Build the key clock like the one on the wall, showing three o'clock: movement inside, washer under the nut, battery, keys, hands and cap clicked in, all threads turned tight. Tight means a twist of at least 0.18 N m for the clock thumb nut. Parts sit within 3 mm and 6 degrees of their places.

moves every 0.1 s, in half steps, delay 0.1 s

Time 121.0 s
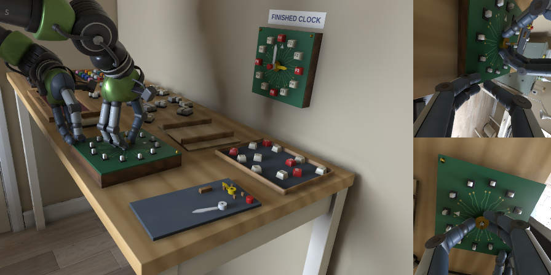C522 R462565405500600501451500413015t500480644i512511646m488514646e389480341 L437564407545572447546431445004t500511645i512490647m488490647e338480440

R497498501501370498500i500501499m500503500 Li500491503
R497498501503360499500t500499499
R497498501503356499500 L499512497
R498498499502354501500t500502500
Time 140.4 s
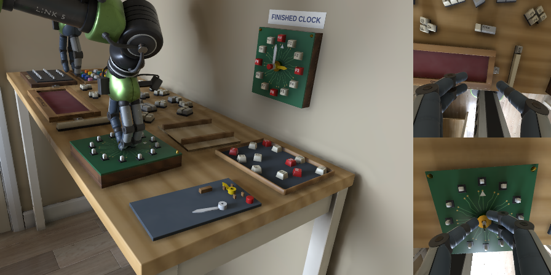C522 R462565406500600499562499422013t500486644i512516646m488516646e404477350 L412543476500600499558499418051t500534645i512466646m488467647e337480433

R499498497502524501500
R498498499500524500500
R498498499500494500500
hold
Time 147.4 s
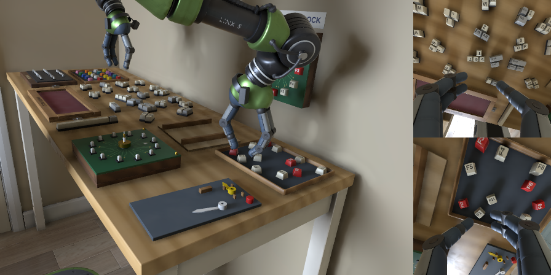C522 R525565409500600500587500451029t500476645i512523646m488522646e464478377 L435543512501600500577499436051t500534645i512466646m488467647e373480451

hold
R498514499t500503500i500497500m500497500
R496530499t500506499i500496499m500496499
R496534501501498498500t500502500i500498500m500498500
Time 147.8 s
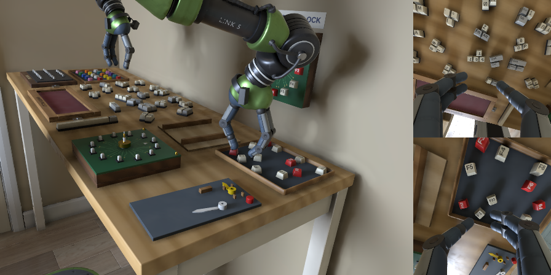C522 R525566409500600500587500451027t500478645i512522646m488521646e464478377 L435543512501600500577499436051t500534645i512466646m488467647e373480451

R496528501t500506498i500495499m500495499
R498516499t500514495i500488497m500489497
R499508497500500500500t500502500i500498500m500498500
R499500497t500494502i500504501m500504501
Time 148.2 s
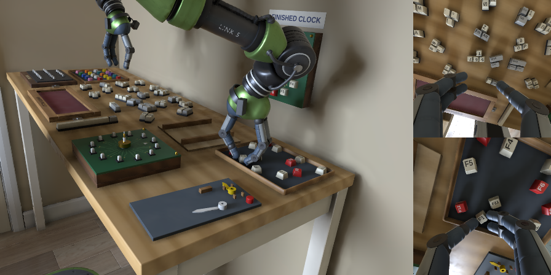C522 R525571409500600500587500451010t500487642i512514645m488514645e466477377 L435543512501600500577499436051t500534645i512466646m488467647e373480451

Rt500490504i500506502
Rt500494502
Rt500502501i500497501m500497501
Rt500504500i500495500
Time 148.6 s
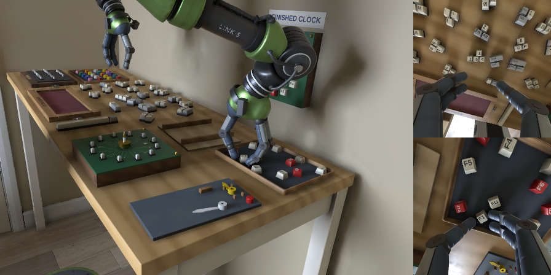C522 R525571409500600500587500451022t500480645i512520647m488519646e466477377 L435543512501600500577499436051t500534645i512466646m488467647e373480451

Rt500505500i500494500
Rt500505500i500494500m500495500
Rt500505500i500494500m500494500
Rt500505500i500494500
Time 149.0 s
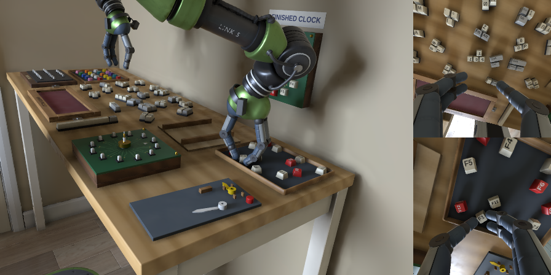C522 R525571409500600500587500451012t500485646i512515647m488514647e466477377 L434543512501600500577499436051t500534645i512466646m488467647e373480451

Rt500501500i500496499m500494500
Ri500498499m500494500
Rm500494500
Rt500504499i500495499m500499499
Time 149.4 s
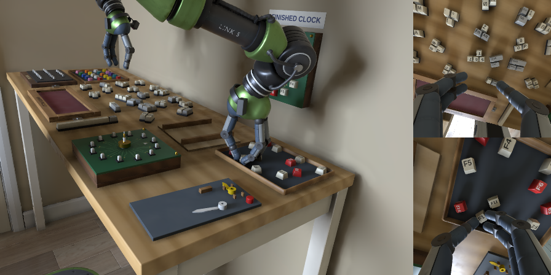C522 R525571409501600500587500451007t500486646i512514647m488507647e466477377 L435543512501600500577499436051t500534645i512466646m488467647e373480451

Rt500507498i500493498m500498498
Rt500510496i500490497m500497497
Rm500496498
R498496499i500489496
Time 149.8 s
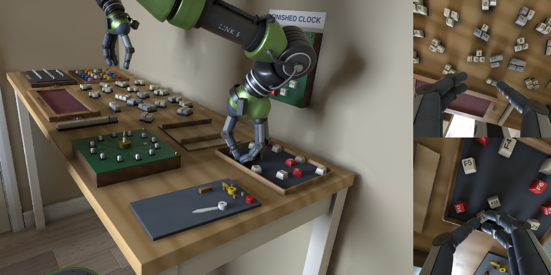C522 R525571409501600500587500451003t500489645i512514648m488504645e466477377 L435543512501600500577499436051t500534645i512466646m488467647e373480451

R496490501500502500500
R481472500500510500500t500506498i500488496
R461456498501522498500
R424446494499542497500
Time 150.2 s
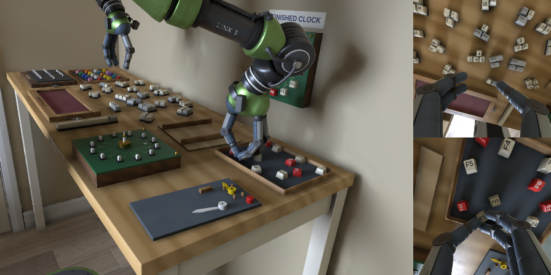C522 R524568409501600500586499449001t500490645i512514648m488502644e464478377 L435543512500600500577499436051t500534645i512466646m488467647e373480451

R389448491499562496500
R358462491499578496500
R343474490499588496500
R341486492499590496500
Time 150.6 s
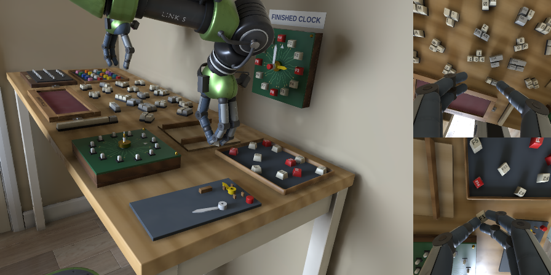C522 R505561408503600498562497422002t500489645i512514648m488502644e440480369 L434543512501600500577499436051t500534645i512466646m488467647e373480451

R349490490499586496500
R379494491501570498500
R414498493501550498500
R453500495501528498500
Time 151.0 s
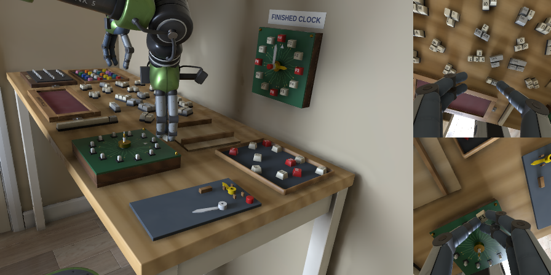C522 R481559407503600496519495402002t500489645i512514648m488502644e413474355 L434542512501600500577499436051t500534645i512466646m488467647e373480451

hold
R496500501502504501500
hold
R500500500
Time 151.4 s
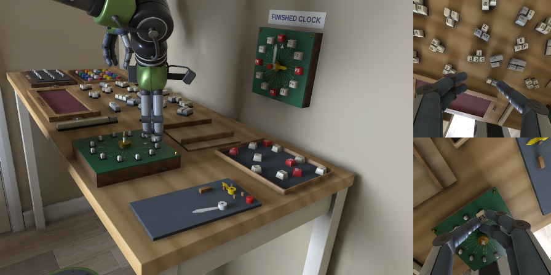C522 R477559406504600496510495401002t500489645i512514648m488502644e408471349 L434542512501600500577499436051t500534645i512466646m488467647e373480451

hold
R498502499t500508497i500487495m500499500
R497506501496502501500t500510496i500485494m500497499
R499510504494504500500
